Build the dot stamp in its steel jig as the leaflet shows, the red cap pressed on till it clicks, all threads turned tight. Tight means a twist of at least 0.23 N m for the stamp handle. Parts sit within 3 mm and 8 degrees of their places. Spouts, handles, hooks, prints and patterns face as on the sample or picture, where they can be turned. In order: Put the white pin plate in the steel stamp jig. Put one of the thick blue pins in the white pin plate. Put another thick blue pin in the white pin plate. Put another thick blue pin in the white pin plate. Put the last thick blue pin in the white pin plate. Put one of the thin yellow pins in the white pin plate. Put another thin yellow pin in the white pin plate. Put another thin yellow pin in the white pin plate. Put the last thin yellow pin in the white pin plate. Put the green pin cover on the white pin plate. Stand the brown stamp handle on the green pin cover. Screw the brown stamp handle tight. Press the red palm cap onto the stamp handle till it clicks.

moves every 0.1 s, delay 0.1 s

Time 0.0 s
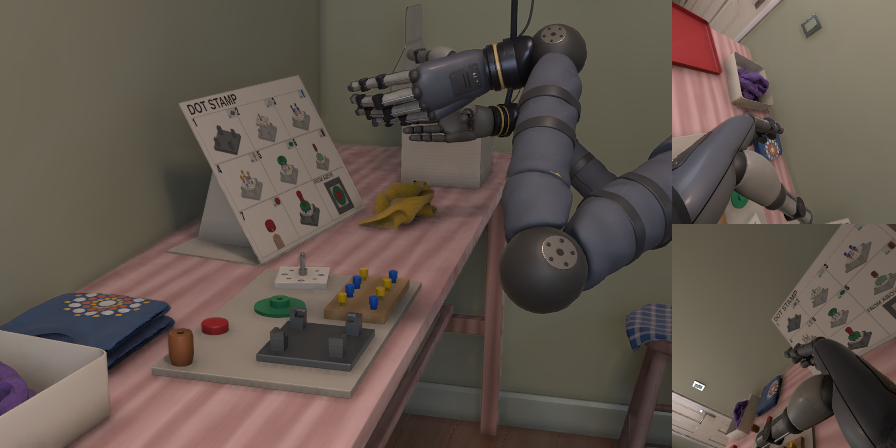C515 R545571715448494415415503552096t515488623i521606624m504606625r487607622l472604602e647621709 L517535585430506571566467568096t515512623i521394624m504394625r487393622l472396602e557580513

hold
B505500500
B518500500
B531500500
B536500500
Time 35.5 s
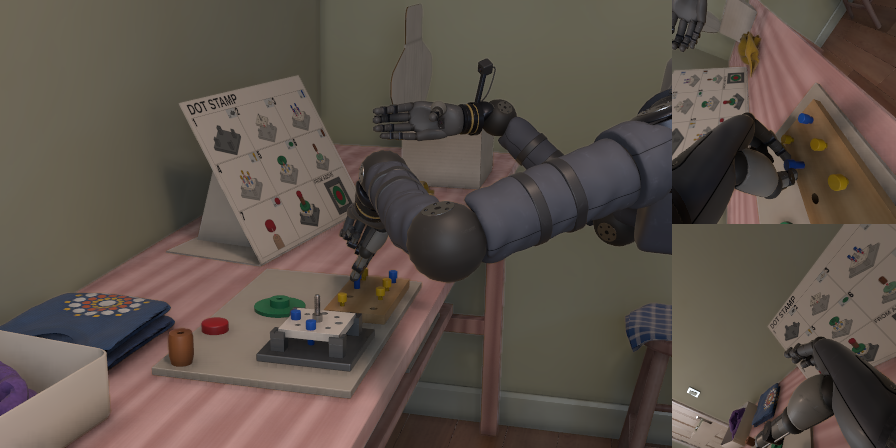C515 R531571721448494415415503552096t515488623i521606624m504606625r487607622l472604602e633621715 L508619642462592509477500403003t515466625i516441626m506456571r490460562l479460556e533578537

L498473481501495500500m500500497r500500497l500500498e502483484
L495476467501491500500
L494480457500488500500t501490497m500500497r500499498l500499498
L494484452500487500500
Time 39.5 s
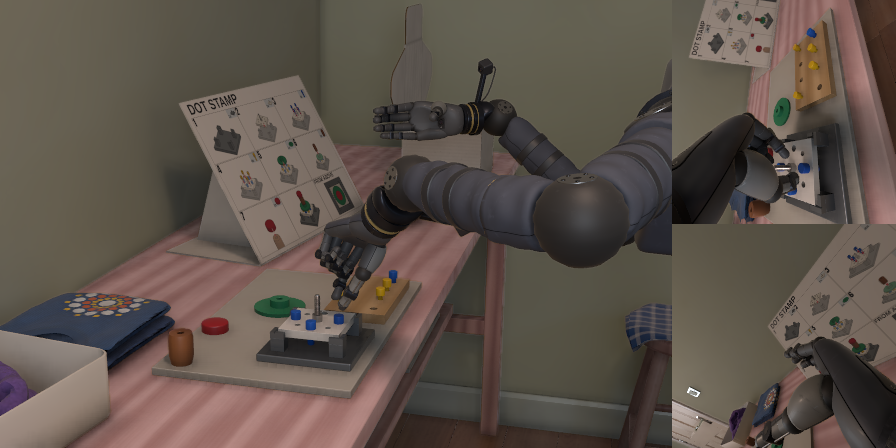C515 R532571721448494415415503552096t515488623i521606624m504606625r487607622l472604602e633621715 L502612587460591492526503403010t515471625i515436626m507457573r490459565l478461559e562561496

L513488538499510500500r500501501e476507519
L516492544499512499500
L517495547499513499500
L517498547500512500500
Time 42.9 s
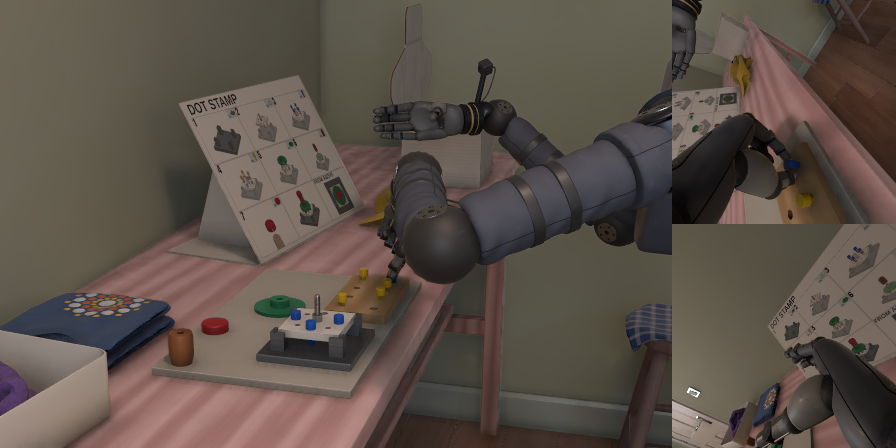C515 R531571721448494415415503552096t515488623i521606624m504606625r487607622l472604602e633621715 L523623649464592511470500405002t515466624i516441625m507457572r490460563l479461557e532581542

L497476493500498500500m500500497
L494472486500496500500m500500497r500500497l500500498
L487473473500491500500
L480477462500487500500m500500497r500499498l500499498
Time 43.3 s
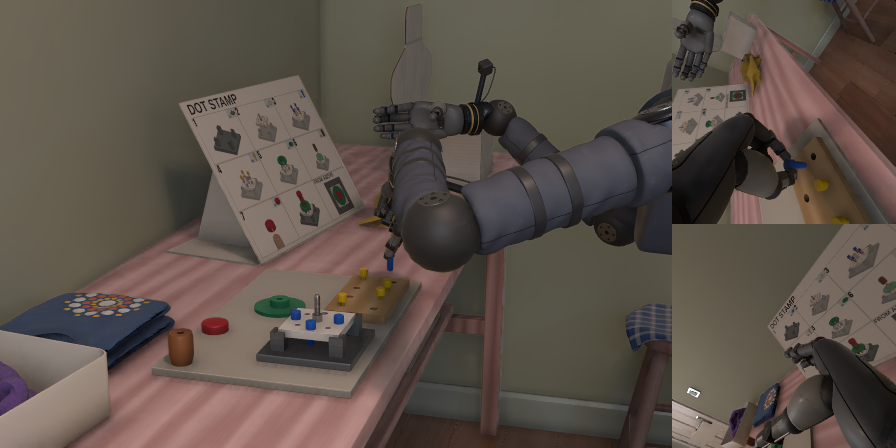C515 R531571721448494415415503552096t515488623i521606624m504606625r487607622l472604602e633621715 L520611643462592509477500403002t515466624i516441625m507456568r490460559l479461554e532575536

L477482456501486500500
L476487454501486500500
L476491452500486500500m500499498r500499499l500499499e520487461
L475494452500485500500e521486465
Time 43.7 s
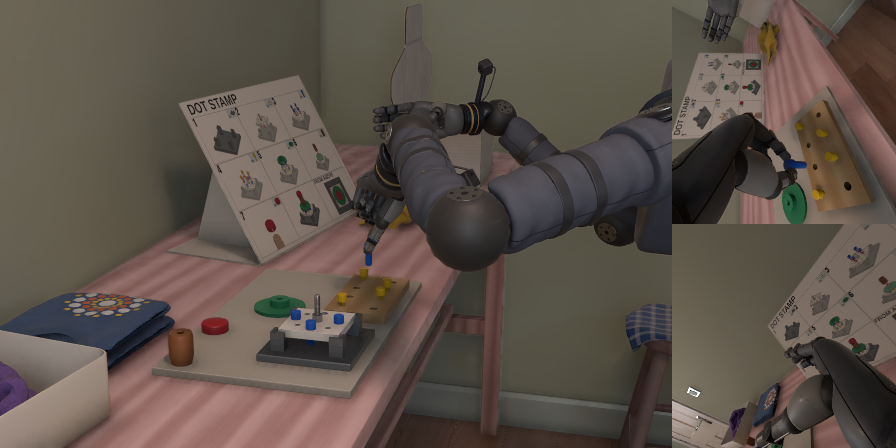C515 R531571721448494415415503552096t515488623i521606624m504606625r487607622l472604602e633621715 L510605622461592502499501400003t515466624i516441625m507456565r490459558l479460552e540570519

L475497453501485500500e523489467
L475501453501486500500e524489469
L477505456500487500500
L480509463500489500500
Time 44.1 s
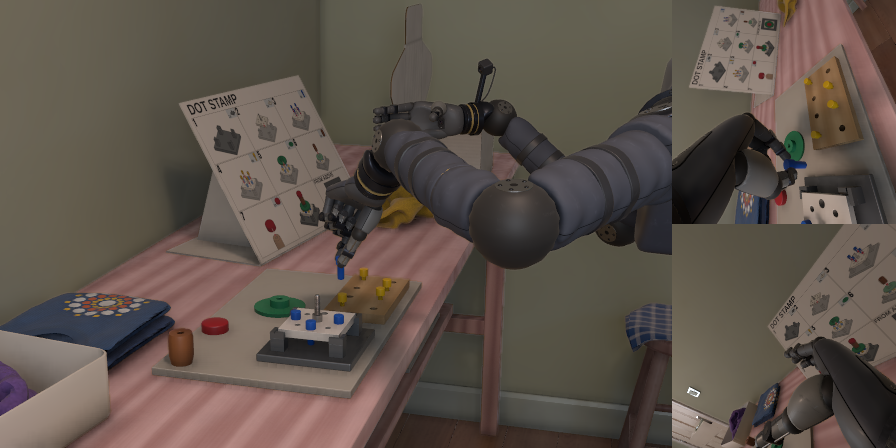C515 R531571721448494415415503552096t515488623i521606624m504606625r487607622l472604602e633621715 L499605601462592495520503402003t515466624i516441625m507455564r490459557l478459552e550565506

L487514476500493500500
L494516488
L498511496
hold
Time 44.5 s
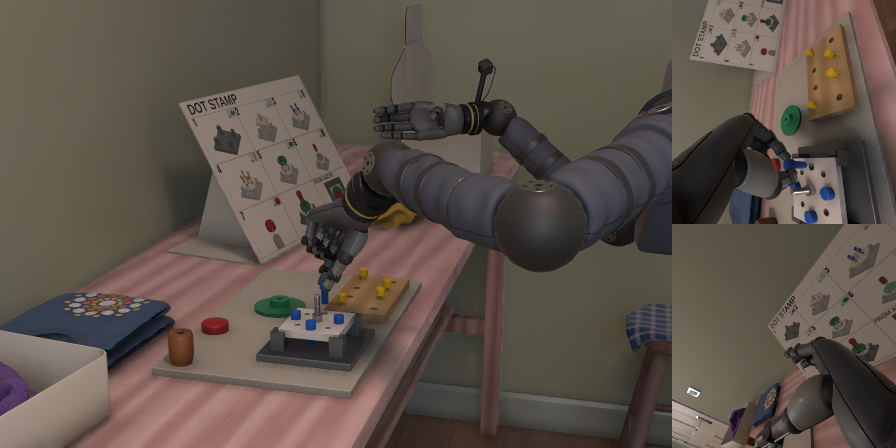C515 R531571721448494415415503552096t515488623i521606624m504606625r487607622l472604602e633621715 L496611594462592493526503403003t515466624i516441625m507455564r490459557l478459552e553565503

hold
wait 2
L500502500500499500500
L500504500
L501505500
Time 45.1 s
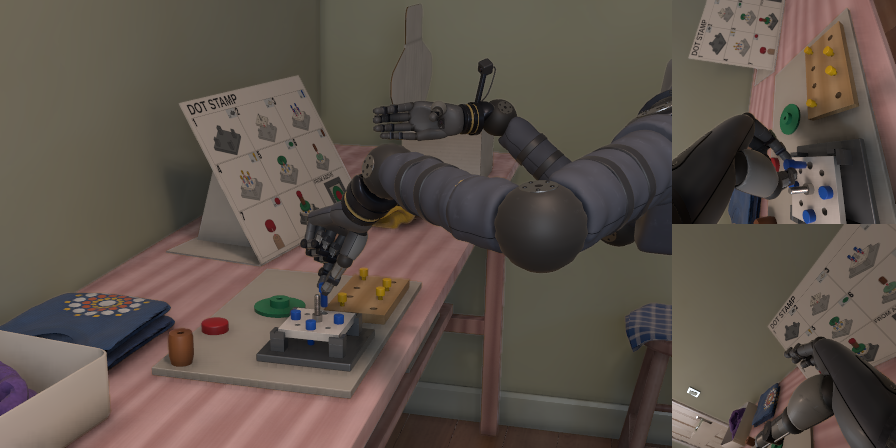C515 R531571721448494415415503552096t515488623i521606624m504606625r487607622l472604602e633621715 L496611594462592492527503404003t515466624i516441625m507455564r490459557l478459552e553565503

L500505500
L500505500
L500505500
hold
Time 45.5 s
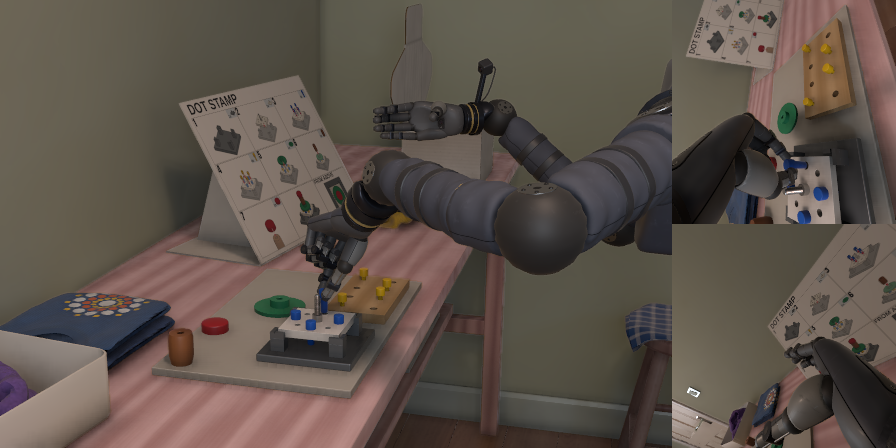C515 R531571721448494415415503552096t515488623i521606624m504606625r487607622l472604602e633621715 L496614594462592492527503404003t515466624i516441625m507455564r490459557l478459552e553566503

hold
hold
L500506500t500497499i500504499
L500512500t500499500i500501500
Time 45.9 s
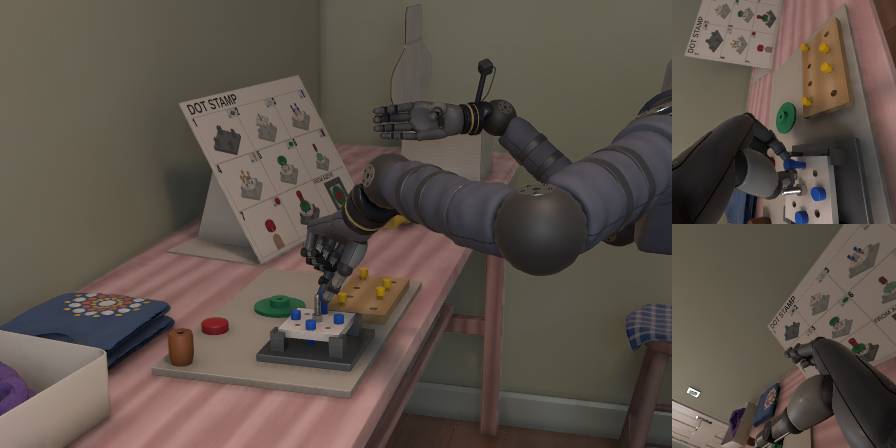C515 R531571721448494415415503552096t515488623i521606624m504606625r487607622l472604602e633621715 L496614594462592492527503404003t515466624i516441625m507455564r490459557l478459552e553566503

L500512500t500501500i500498500
L500508500t500503500i500497500
L500504500
hold
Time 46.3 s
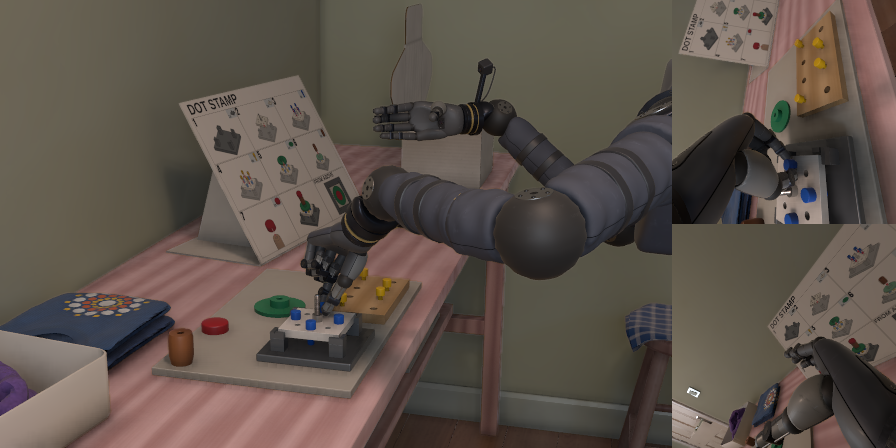C515 R531571721448494415415503552096t515488623i521606624m504606625r487607622l472604602e633621715 L496619594462592492527503404006t515468624i516438625m507455564r490459557l478459552e553567503

hold
Lt501502500
L500499500
L501491500
L501482501
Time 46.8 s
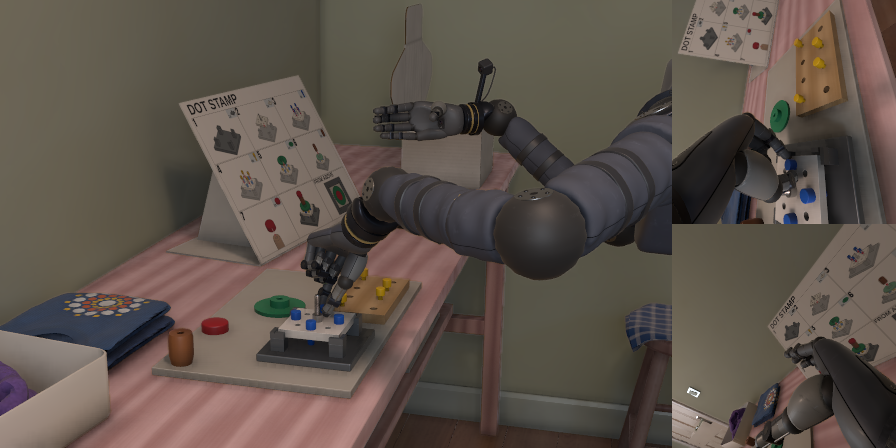C515 R531571721448494415415503552096t515488623i521606624m504606625r487607622l472604602e633621715 L496618594462592492527502404008t515469624i516437626m507455564r490459557l478459552e553567503

L502480507500501501500i500499500m500499503r500500503l500501503
L505482517500504500500m499499504r500501504
L508486530499508500500t499500501m499501506
L510490541499511500500m500501504r500500502l501502503
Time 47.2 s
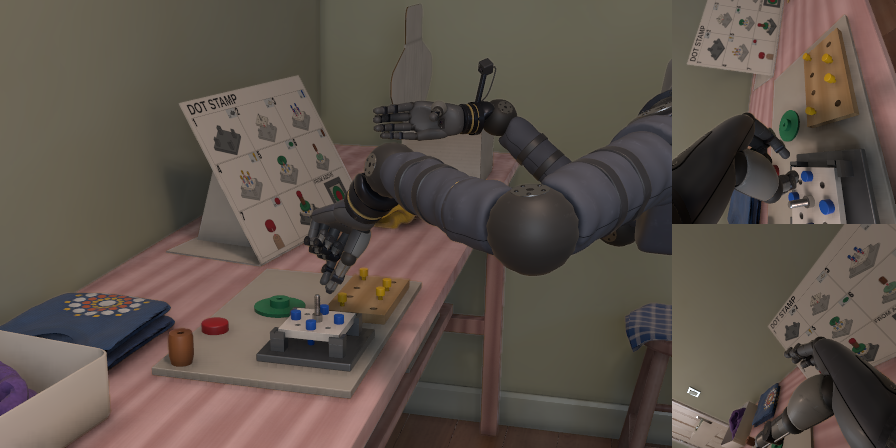C515 R532571721448494415415503552096t515488623i521606624m504606625r487607622l472604602e633621715 L497610599462592494523503403010t516470624i516436626m506455567r490459561l478460555e552566505

L512494547499513500500r500500502l501502503
L513498548499514500500m500500502e475507534
L514501548500514500500m500500502r500500502l500500502e477506536
L514503548500514501500m500500502r500500502
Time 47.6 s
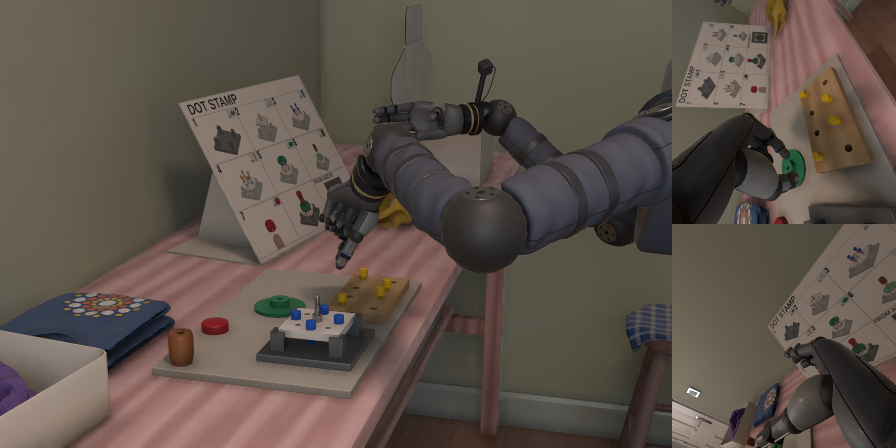C515 R531571721447494415415503552096t515488623i521606624m504606625r487607622l472604602e633621715 L502608620461592500503501400009t515470625i516436626m507456571r490460563l479462558e541570518

L514507548500514501500m500500502
L513510548500514500500r500500502l500499501
L512514546500514500500
L511517541500513500500m500500501
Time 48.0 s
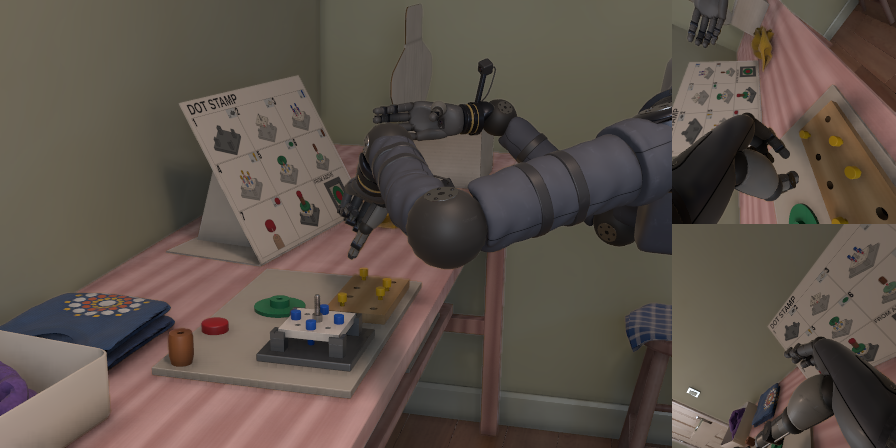C515 R531571721447494415415503552096t515488623i521606624m504606625r487607622l472604602e633621715 L509613644461592509479500402009t515470625i516436626m507456573r490460566l479461559e531575539

L508521528500509500500
L504522515500504500500
L502520505
L501515501
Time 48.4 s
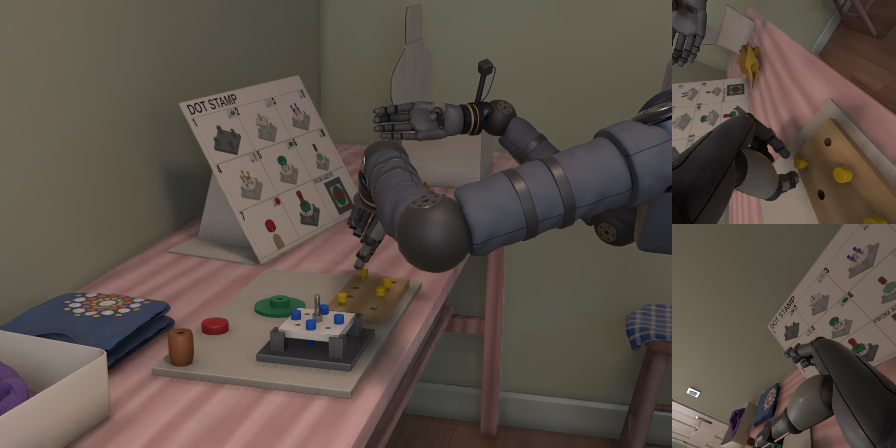C515 R531571721448494415415503552096t515488623i521606624m504606625r487607622l472604602e633621715 L511621653463592511471500404009t515470625i516436626m507456574r490459566l479461559e530579546

L500507500
L500502500
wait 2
Lt500494500i500505500
Lt500493500i500506500
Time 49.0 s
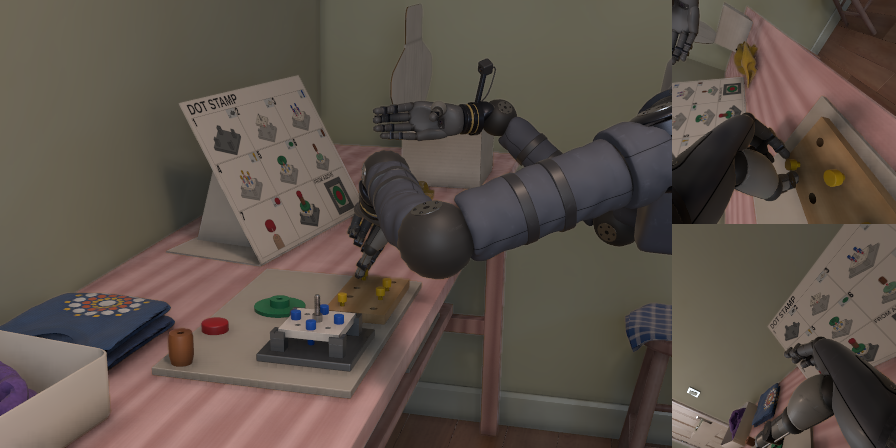C515 R531571721448494415415503552096t515488623i521606624m504606625r487607622l472604602e633621715 L511624653462592511471500404009t515470625i516436626m507456574r490459566l479461559e531581547

Lt500493500i500506500
Lt500497499i500503499
Lt501493497i501507497m500500499r500500499l500500499
Lt501491497i501509497m500500497r500500497l501500497
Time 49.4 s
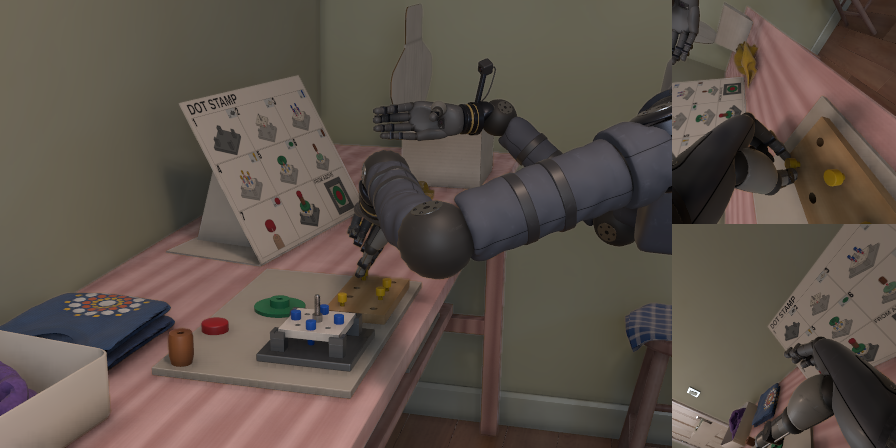C515 R531571721448494415415503552096t515488623i521606624m504606625r487607622l472604602e633621715 L511624653462592511471500404003t515466625i515440626m507456574r490459566l479461559e531581547

L500499500
L500492500i501508498m500500497r500500497l501499497e498493499
L500482499m500500497r499500497
L499474492500499500500m500500497l500500498
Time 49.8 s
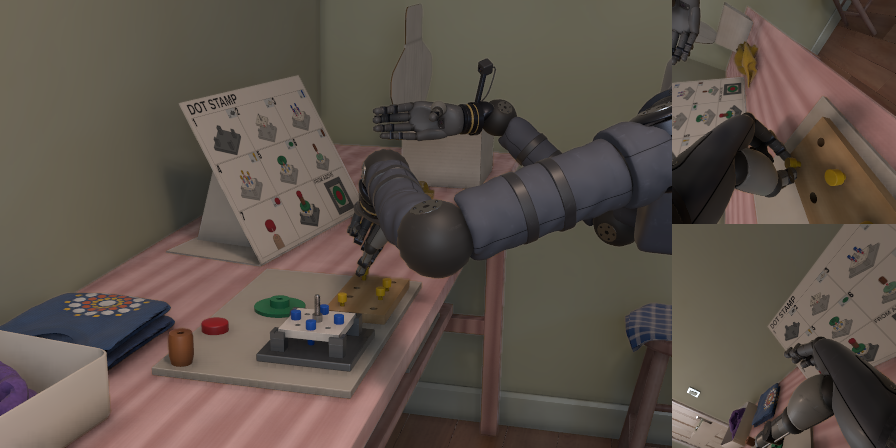C515 R531571721448494415415503552096t515488623i521606624m504606625r487607622l472604602e633621715 L511621653462592512471500404002t515465625i516441626m507456571r491459562l479460556e530579546

L497471483500497500500m500500497r500500497l500500498
L494472470500494500500
L492476457500491500500m500500497r500499498l500499498
L490481450501489500500
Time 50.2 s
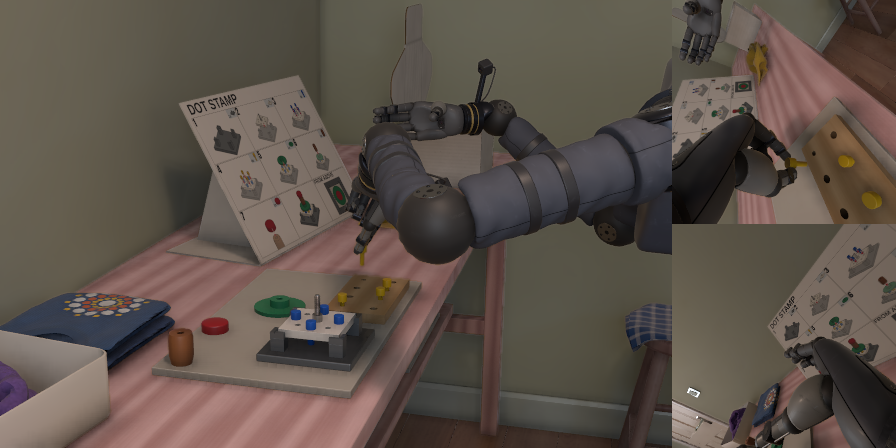C515 R531571721448494415415503552096t515488623i521606624m504606625r487607622l472604602e633621715 L509611645462592510476500403002t515465625i516441626m507456568r490460559l479460554e531574540

L489486448501489500500
L489490448500489500500m500500498r500499499l500499499
L490492448500489500500
L490495447500489499500
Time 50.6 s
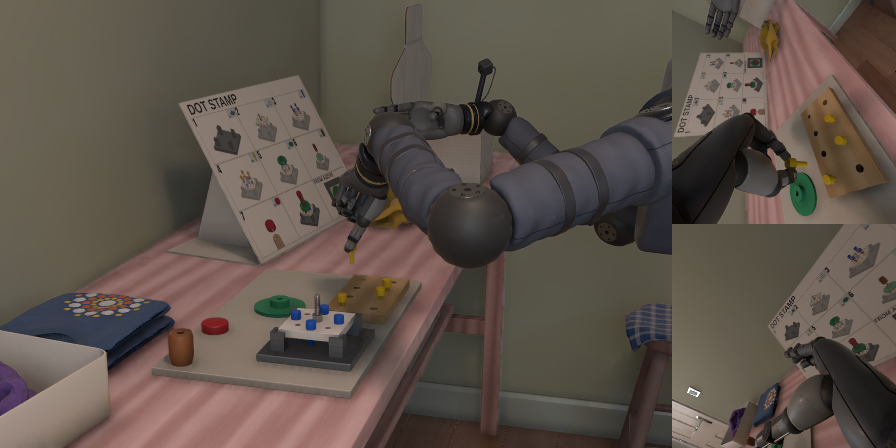C515 R531571721448494415415503552096t515488623i521606624m504606625r487607622l472604602e633621715 L505604622460592504492501400002t515465625i516441626m507456565r490459558l478459552e539570520

L489497446500489500500
L488501446500489500500
L489504448500490500500
L490509452500491500500
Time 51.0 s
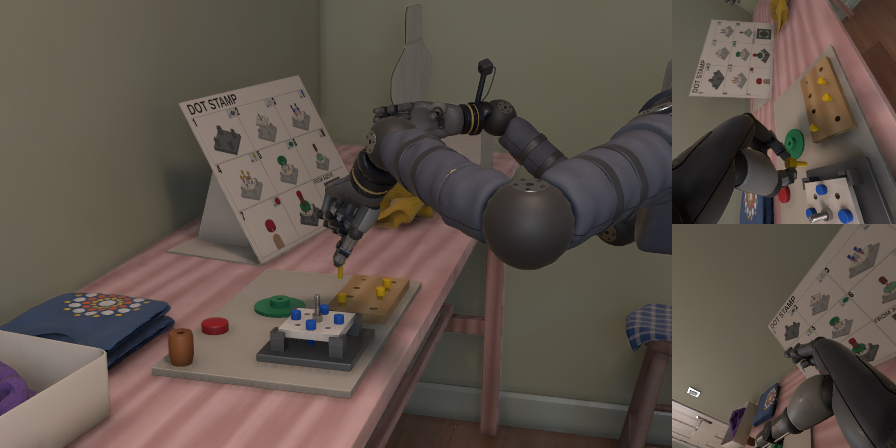C515 R531571721448494415415503552096t515488623i521606624m504606625r487607622l472604602e633621715 L500603599460592498509502400002t515465625i516441626m507455564r490458558l478458552e552564504

L491513458500492500500
L494516472500494500500
L497517487
L499511496
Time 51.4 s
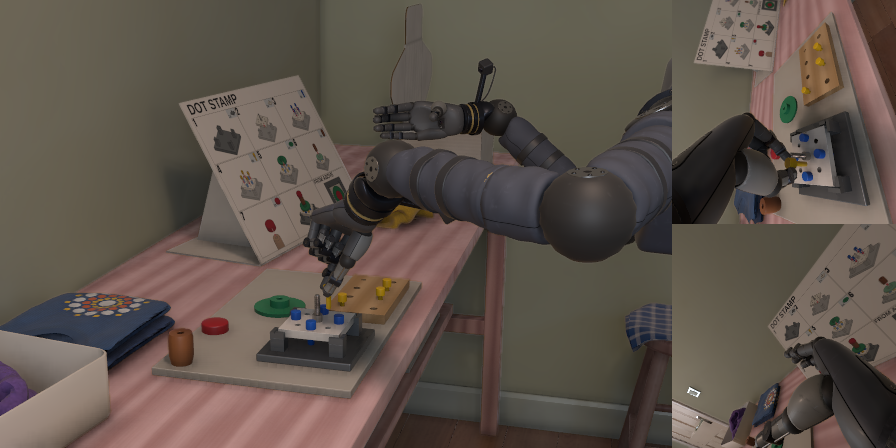C515 R532571721448494415415503552096t515488623i521606624m504606625r487607622l472604602e633621715 L497609580461592494521503402002t515465625i516441626m507456564r490458558l478458552e564560494

hold
hold
hold
L501502500501499501500
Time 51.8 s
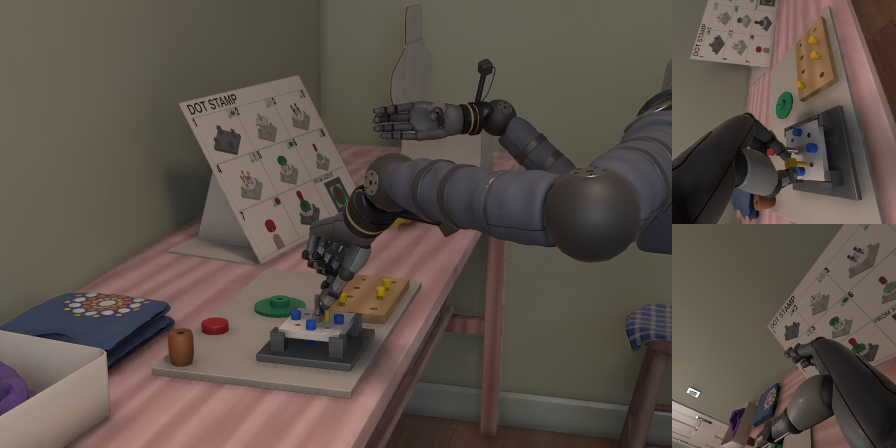C515 R531571721448494415415503552096t515488623i521606624m504606625r487607622l472604602e633621715 L497611580461592494521502402002t515465625i516441626m507456564r490458558l478458552e564560494

L502504500
L502505499500500501500
L501505499
L500505500
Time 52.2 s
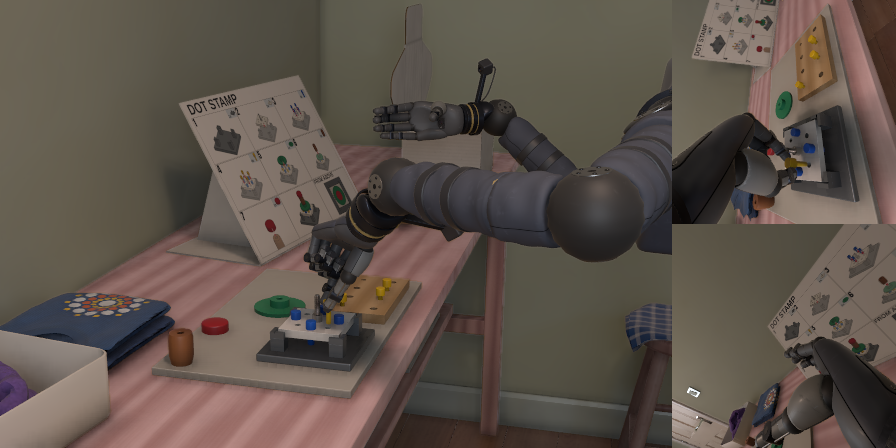C515 R531571721448494415415503552096t515488623i521606624m504606625r487607622l472604602e633621715 L497612579460591494522503402002t515465625i516441626m507456564r490458558l478458552e565559494

L499505501
L500503500
hold
hold
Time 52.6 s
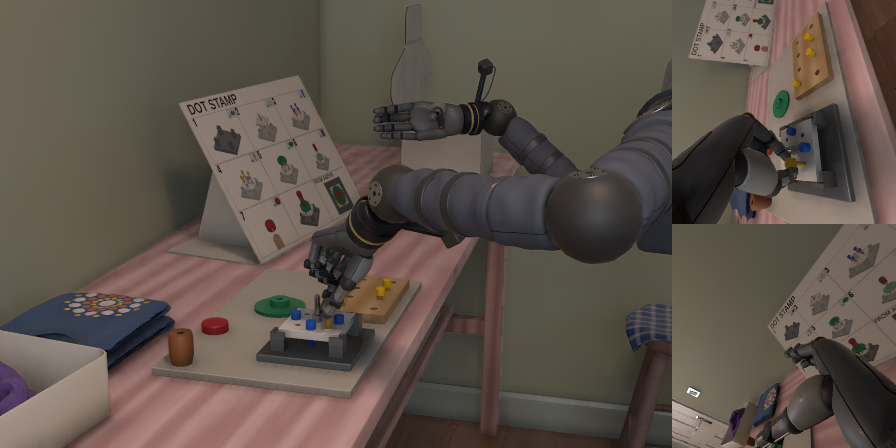C515 R531571721448494415415503552096t515488623i521606624m504606625r487607622l472604602e633621715 L497614579459591494522503402002t515465625i516441626m507456564r490458558l478458552e565560494

hold
L500506500t500494498i501506498
L500512500t500498499i500502499
L500512500t500501500i500499500
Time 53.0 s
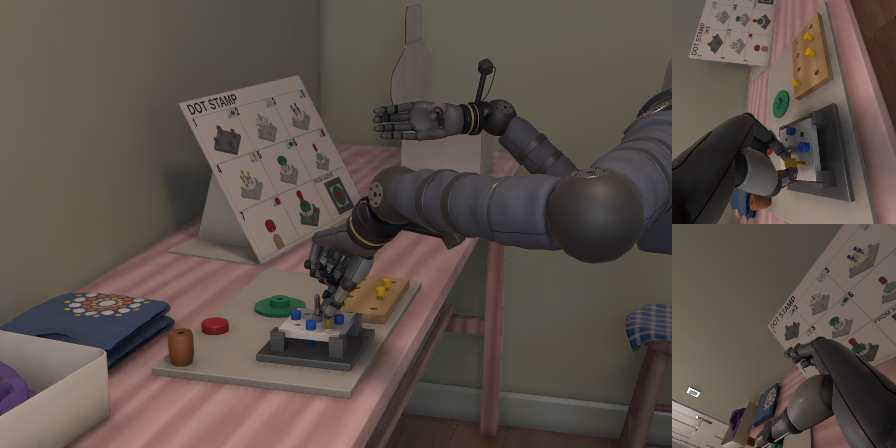C515 R531571721448494415415503552096t515488623i521606624m504606625r487607622l472604602e633621715 L497615579459591494522503402002t515465625i516440626m507456564r490458558l478458552e565560494

L500508500t500502500i500498500
Lt500503500i499497500
Lt500504500i499496500
hold
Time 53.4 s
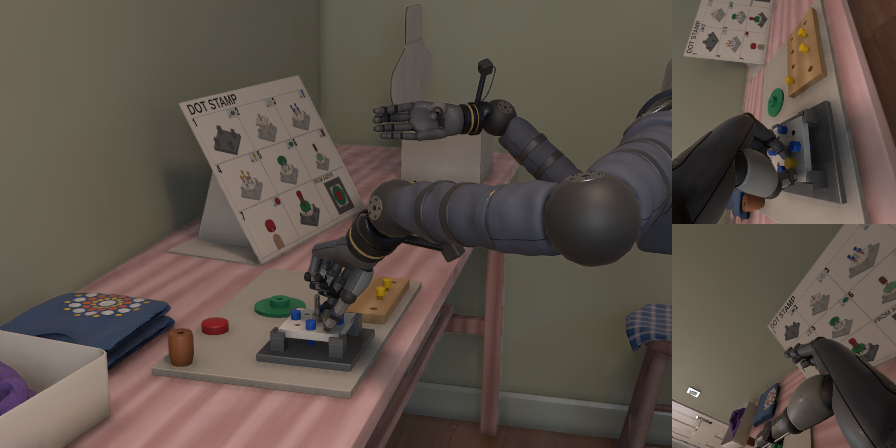C515 R531571721448494415415503552096t515488623i521606624m504606625r487607622l472604602e633621715 L497619579459591494522503402006t514468625i515437626m507456564r490458558l478458552e565561494

Lt501503500
L500499500
L500491500t501502500
L500479501m500500501r500500501l500500501
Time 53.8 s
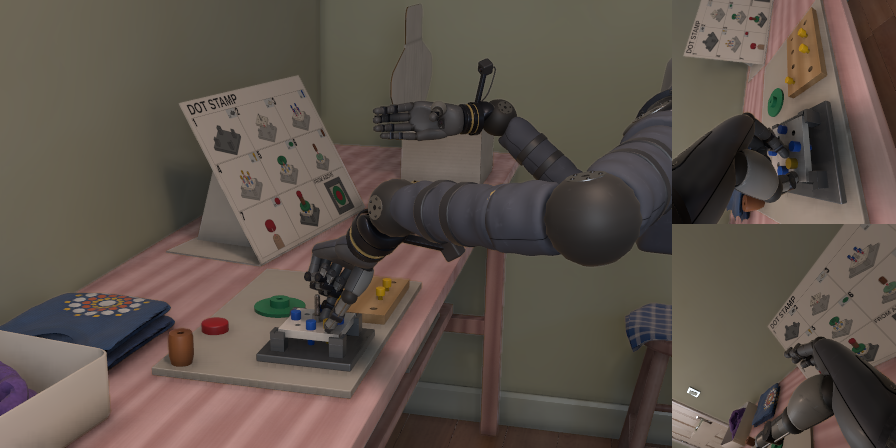C515 R531571721448494415415503552096t515488623i521606624m504606625r487607622l472604602e633621715 L497617579459591494522503402011t515471625i515435626m507456564r490458558l478458552e565560494

L502467504t499500500i500501500m500500502r500500502l500500503
L504459508t500499500m500501507r500503504l501502505
L507458518500500499500r500503504l500501503
L511464529m499500504r500502503e479502514
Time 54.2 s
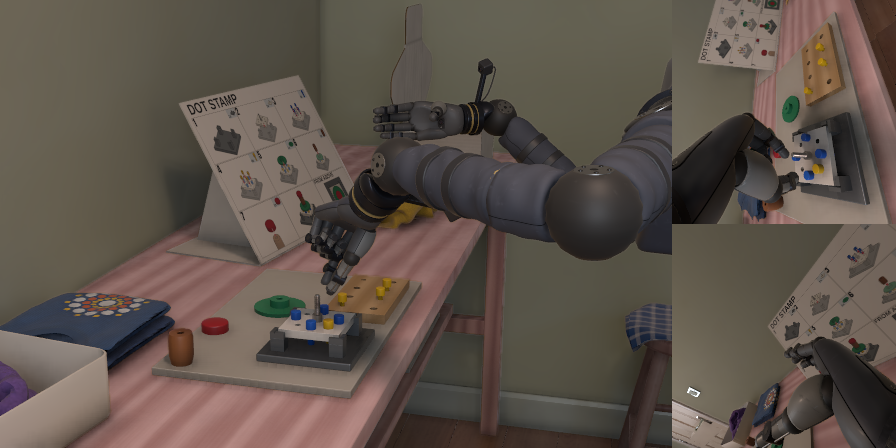C515 R532571721448494415415503552096t515488623i521606624m504606625r487607622l472604602e633621715 L499601583460591494521503402010t515471624i515436626m507457570r490461562l478460556e563559495

L515476540499501499500m499500502r500500502l500500502e471504521
L518488546m500500502r500500502
L519499549499501499500m500500502
L519506550m500500502r500499502l500500501
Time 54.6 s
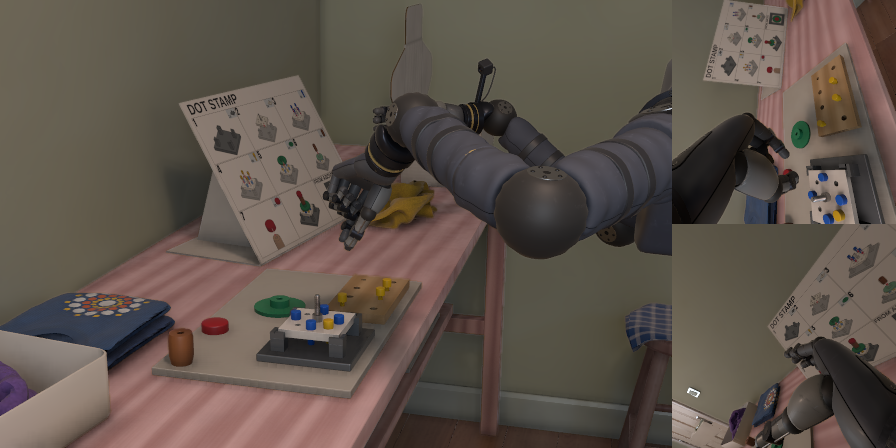C515 R531571721447494415415503552096t515488623i521606624m504606625r487607622l472604602e633621715 L505595600461592493520502402010t515471624i515436626m506457572r490461564l478460558e553561503

L519513548m500500502
L520518547500501499500l501501501
L519522545
L517526543500501499500
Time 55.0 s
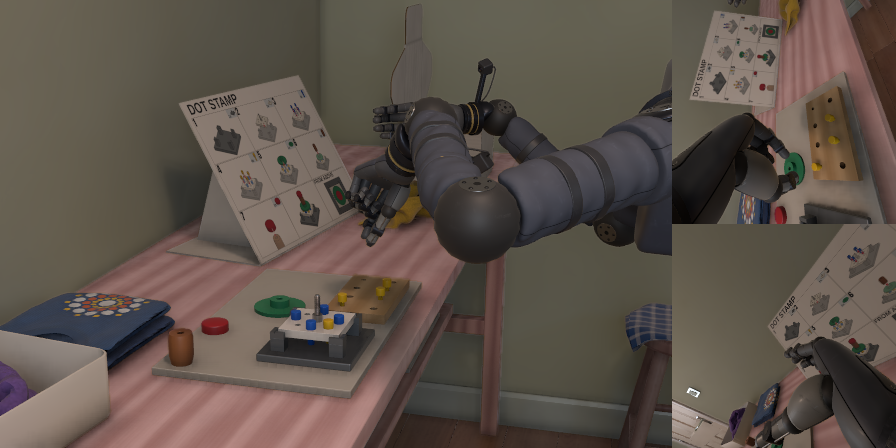C515 R531571721447494415415503552096t515488623i521606624m504606625r487607622l472604602e633621715 L514602623462592493519501402010t515471624i515436626m507457574r490460566l479461559e537570524

L516530539
L514531534
L509527522500500500500
L505522511
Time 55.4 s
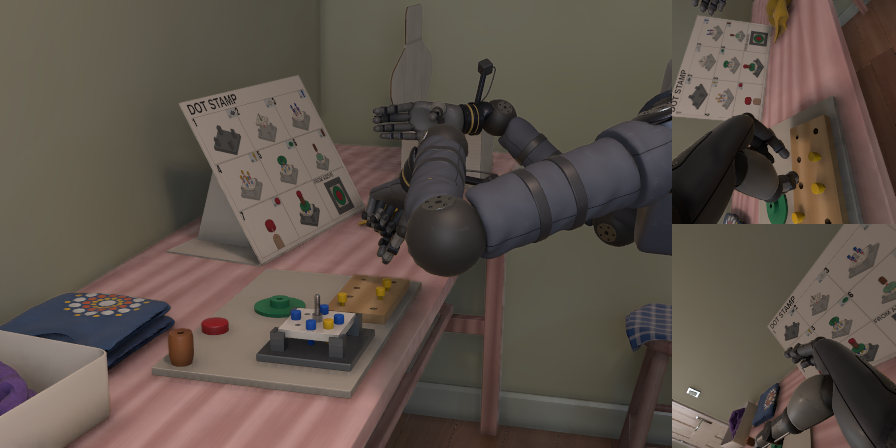C515 R531571721447494415415503552096t515488623i521606624m504606625r487607622l472604602e633621715 L520614637463593493519500402010t515471624i515436626m507457574r490460566l479461559e532577536

L502512503
L501504500
hold
hold
L500506500500501500500
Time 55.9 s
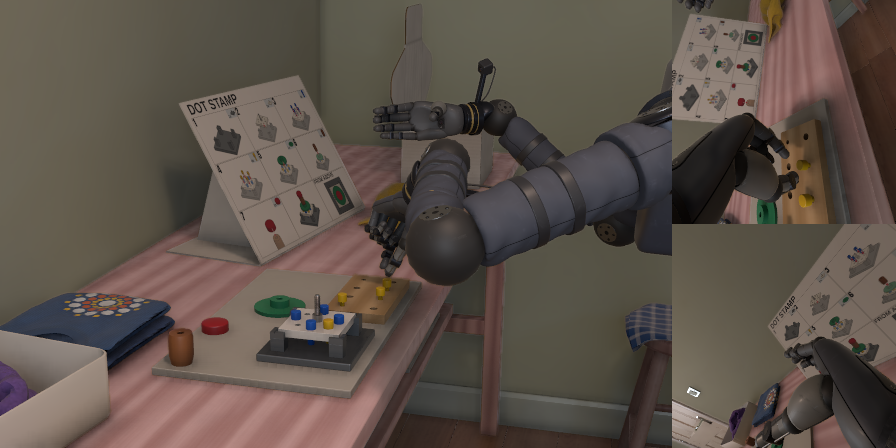C515 R531571721448494415415503552096t515488623i521606624m504606625r487607622l472604602e633621715 L520618639463593493519500402010t515471624i515436626m507457574r490460566l479461559e533581539

L500512499
L500513499e502502498
L500511500
L500506500
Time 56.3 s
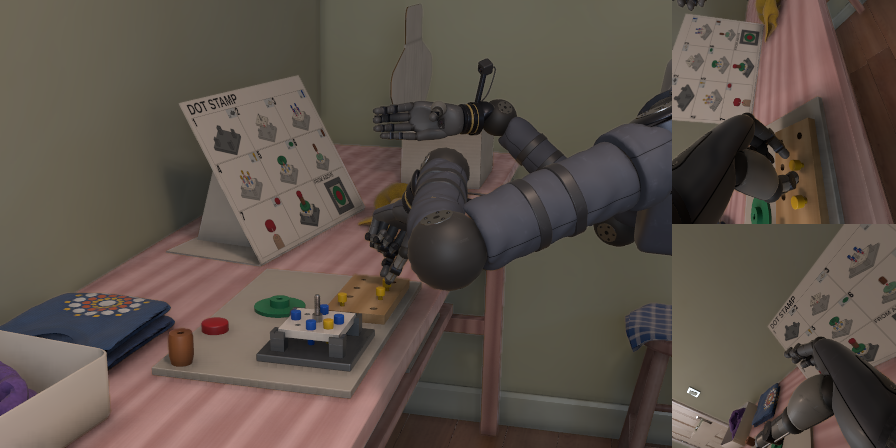C515 R531571721448495415415503552096t515488623i521606624m504606625r487607622l472604602e633621715 L520623639463593493518500402010t515471624i515436626m507457574r490460566l479461559e533582539

hold
hold
hold
Lt500495500i501507500
hold
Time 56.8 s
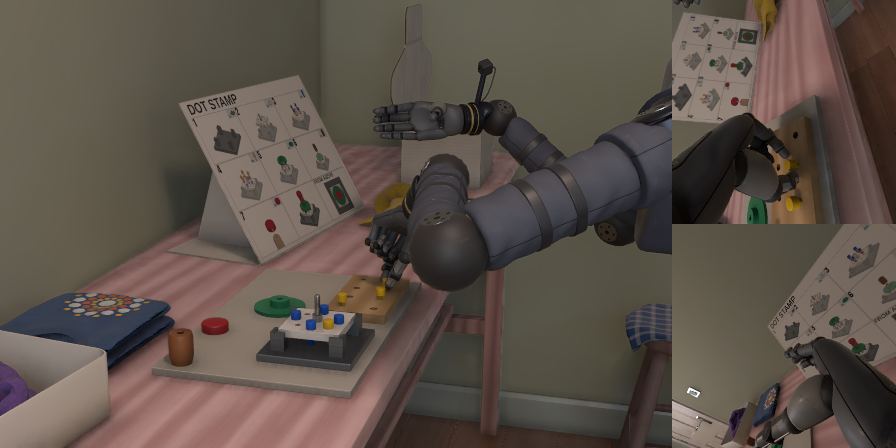C515 R531571721448494415415503552096t515488623i521606624m504606625r487607622l472604602e633621715 L520624639463593494518500402008t515469625i515437626m507457574r490460566l479461559e534582538

Lt500495500i501507500
Lt500499499i500503499
Lt500494498i501507497m500500499r500500499l500500499
Lt501492498i502508497m500500497r500500497l500500497
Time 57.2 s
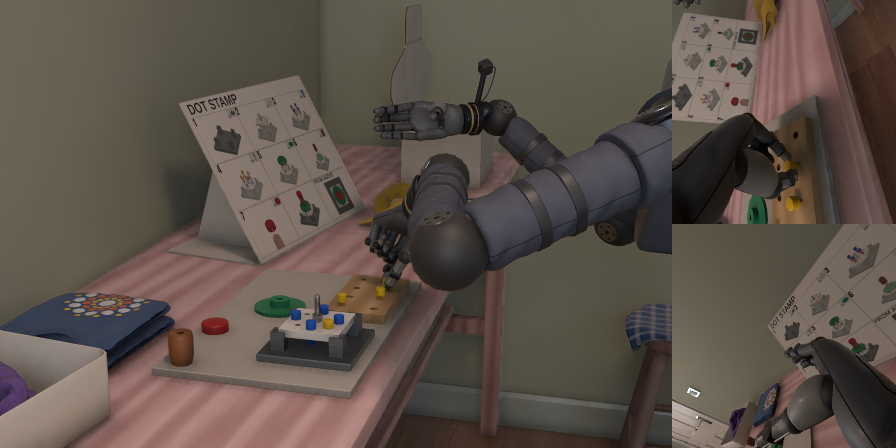C515 R531571721448494415415503552096t515488623i521606624m504606625r487607622l472604602e633621715 L520624639463593494518500402004t515468625i516441626m507457574r490460566l479461559e534582538

L500496500i501507498
L500488500t501492498m500500497r500500497l501500497
L498480497500499500500m500500497r500500497
L495474493500497500500m500500497l500500498
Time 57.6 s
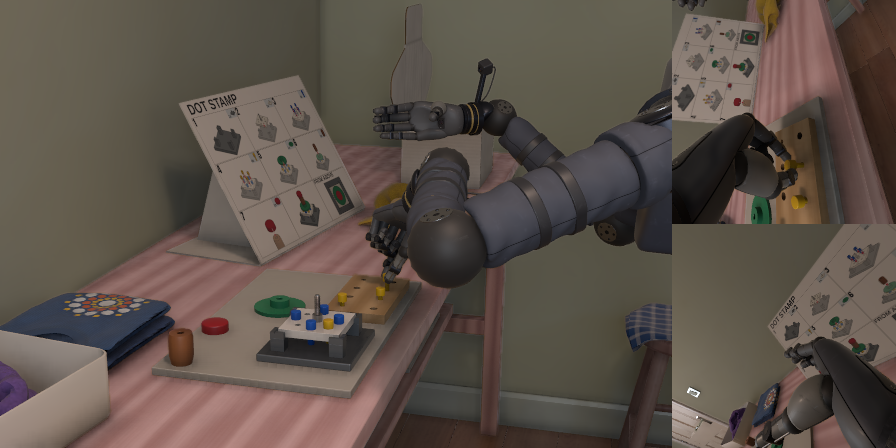C515 R531571721448494415415503552096t515488623i521606624m504606625r487607622l472604602e633621715 L520619638463593493519500402003t515466624i516442626m507457570r491460562l479461555e533580538

L489474484500492500500m500500497r500500497l500500498
L481476474500486500500
L476481467500483500500m500500497r499499498l500499499
L474485464500482500500
